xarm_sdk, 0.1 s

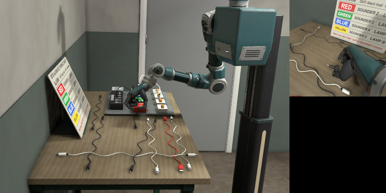R 404 -200 65, 6 48 -88, 99 -12 0, 11, tips 17 28 106, 17 65 108, 6 43 74, -10 40 66, -21 39 60. Base. Camera 774 1262 591, -26 -92 -29, -97 26 3
arm.set_servo_cartesian([404.1, -199.7, 65.5, 179.9, -29.0, 82.9])
arm.set_gripper_position(97)
arm.move_thumb(17.5, 28.4, 106.1)
arm.move_index(17.4, 65.2, 108.0)
arm.move_middle(6.4, 43.5, 74.3)
arm.move_ring(-9.6, 40.1, 66.1)
arm.move_little(-21.4, 39.3, 59.7)
base.move(0.0, 0.0, 0.0)

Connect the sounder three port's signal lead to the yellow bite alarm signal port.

arm.set_servo_cartesian([398.8, -208.8, 64.1, 179.5, -28.6, 82.1])
arm.set_gripper_position(98)
arm.move_thumb(17.6, 28.4, 106.1)
arm.move_index(17.4, 64.9, 108.0)
arm.move_middle(6.3, 43.7, 73.7)
arm.move_ring(-9.7, 40.4, 66.1)
arm.move_little(-20.9, 39.1, 59.6)
base.move(0.0, 0.2, 0.0)
